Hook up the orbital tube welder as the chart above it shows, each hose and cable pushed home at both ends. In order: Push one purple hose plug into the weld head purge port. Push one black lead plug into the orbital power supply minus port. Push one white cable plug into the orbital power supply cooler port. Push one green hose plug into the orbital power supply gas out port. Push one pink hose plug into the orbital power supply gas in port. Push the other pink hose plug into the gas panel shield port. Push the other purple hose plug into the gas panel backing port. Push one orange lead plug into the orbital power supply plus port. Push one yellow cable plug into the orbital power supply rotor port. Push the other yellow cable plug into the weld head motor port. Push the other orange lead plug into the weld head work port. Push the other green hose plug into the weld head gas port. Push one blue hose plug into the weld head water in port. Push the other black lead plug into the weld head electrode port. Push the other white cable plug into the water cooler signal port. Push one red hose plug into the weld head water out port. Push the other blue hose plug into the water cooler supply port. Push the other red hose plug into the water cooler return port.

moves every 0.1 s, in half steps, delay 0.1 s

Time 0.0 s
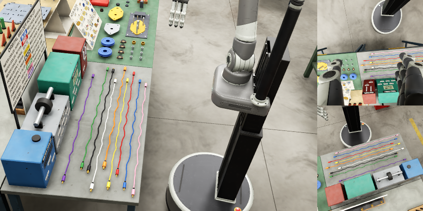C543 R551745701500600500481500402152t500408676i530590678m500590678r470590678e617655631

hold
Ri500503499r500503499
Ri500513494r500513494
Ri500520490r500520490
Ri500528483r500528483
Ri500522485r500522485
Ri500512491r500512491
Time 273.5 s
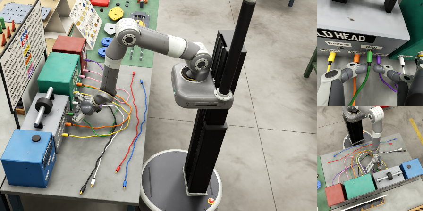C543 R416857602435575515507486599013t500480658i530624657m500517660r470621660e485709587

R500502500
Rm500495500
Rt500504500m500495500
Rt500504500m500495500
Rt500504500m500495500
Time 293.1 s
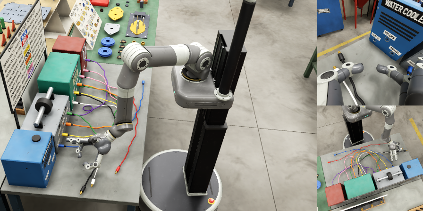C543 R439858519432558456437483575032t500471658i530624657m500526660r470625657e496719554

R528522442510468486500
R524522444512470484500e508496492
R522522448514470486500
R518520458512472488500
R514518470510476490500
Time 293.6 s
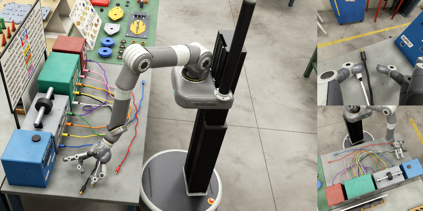C543 R446864503454571446416485552032t500471658i530624657m500526660r470625657e498719552

R508514482508484494500
R504510488504492496500
R502506494502496498500
hold
hold
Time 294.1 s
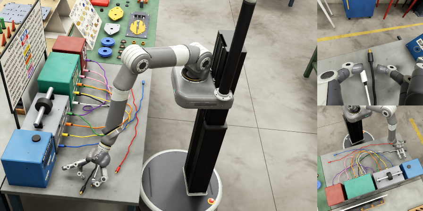C543 R448868500463575445410486542032t500471658i530624657m500526660r470625657e496721554

hold
R494506490498504500500t500505500m500496500
R486514480498508500500m500495500
R484524476500510500500t500505500m500495500
R486528480500512500500t500503500m500495500
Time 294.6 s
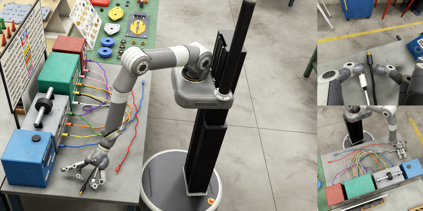C543 R446870497461575446412487545024t500475658i530624657m500523660r470625657e496723552

R492524488t500503500m500495500
R496518496m500495500
Rt500503500m500495500
Rt500503501m500495500
Rt500499501m500499500
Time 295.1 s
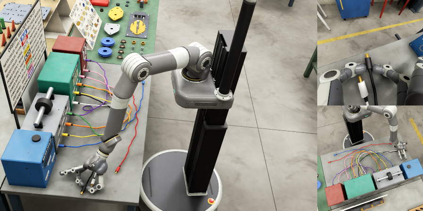C543 R444874494459575448414487549014t500478657i530624657m500516660r470625657e497728549

Rt500505497i500498501m500490494r500497502
Rt500511494i500495504m500481488r500494505
Rt500516491i500493506m500475483r500493506
Ri500492506m500477485r500492506
Rt500518490i500492506m500475485r500492506
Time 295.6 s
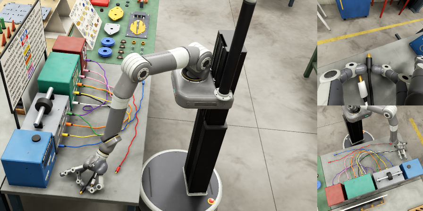C543 R444874494459575448414487549010t500479657i530619662m500513658r470619661e497728549

Ri500492506r500492506
Ri500492505r500492506
Ri500492505
Ri500492505r500492505
Ri500492505r500492505
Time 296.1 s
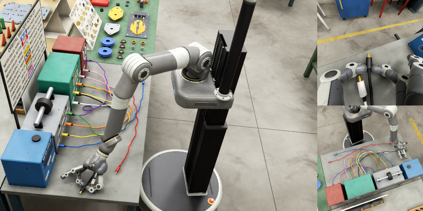C543 R444874495458575448414486549010t500480658i530606671m500513660r470616665e497728549

hold
Ri500496502r500492505
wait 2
Ri500514491r500513490
Ri500516490r500514488
R502506500i500516490r500514488
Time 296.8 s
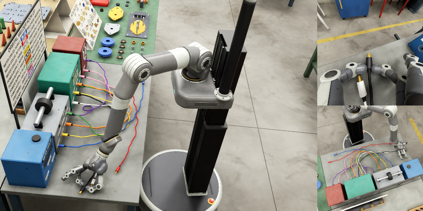C543 R444874495458575448414485549010t500480658i530601673m500514660r470615665e498728548

Ri500515489m500474483r500506494
Ri500512490
Rr500503497
hold
hold
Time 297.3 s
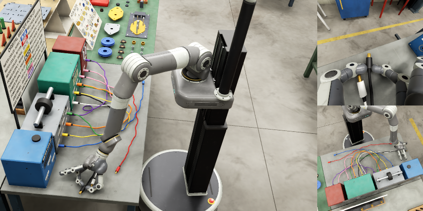C543 R444874495459574448414486549010t500480658i530623658m500514660r470627655e497728549

hold
R502490500e510490492
R504470502e512470496
R504436506
R506412518500502502500
R512404534498510502500
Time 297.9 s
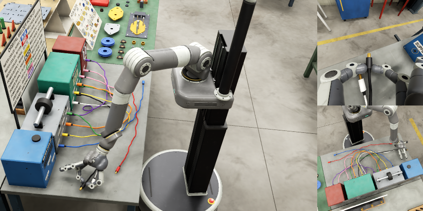C543 R445864496458574448414486549010t500480658i530623658m500513660r470627655e499721550

R518408548494518504500e536416514
R518420564490522510500e538430508
R514430578488528514500e532446508
R512442588488530516500e522462510
R510454596488532516500e512476510
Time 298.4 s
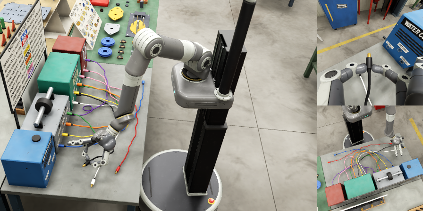C543 R449841512442566452427484567010t500480658i530624658m500513660r470627655e508700554

R506468600490534514500e502488510
R500476604494534512500e496494510
R492486606496532508500e492500510
R488494606498534504500
R482504604502534500500
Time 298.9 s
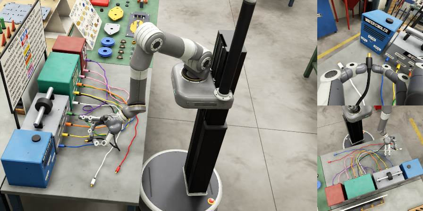C543 R448834541424557469452483586010t500480658i530624658m500513660r470627655e508696557

R474512602502534494500
R466522596502534490500
R460528590504534486500
R454536580504534482500e484506514
R450540568502532478500e482512514
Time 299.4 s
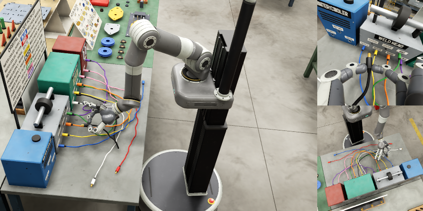C543 R439839568423564496481484597010t500480658i530624658m500513660r470627655e503696564

R442546556500530478500e476520512
R434550546498528478500e474532506
R434550534500522484500e472542502
R438542520500512492500e474546498
R454528510500506496500e482536496
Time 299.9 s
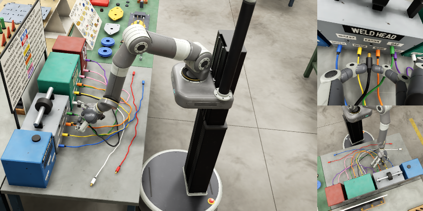C543 R422853581437576513503486599010t500480658i530624658m500513660r470627655e496704566

R472514504e490522498
R488506500e496510498
hold
hold
hold
hold
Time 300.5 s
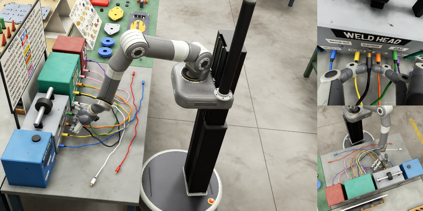C543 R417856582438577514505486599010t500480658i530624658m500513660r470627655e493710566

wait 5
R492496502500502498500
R486494502500506496500
R484496500500506496500
R486498500500506498500
R488498500
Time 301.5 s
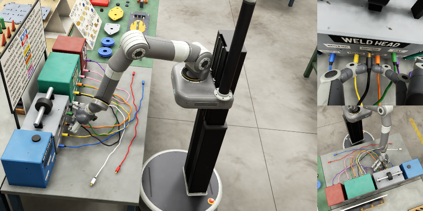C543 R414856583440578516508486599010t500480658i530624658m500513660r470627655e494710564

R488498500
R490500500
R488498500
R486498500
R486498502
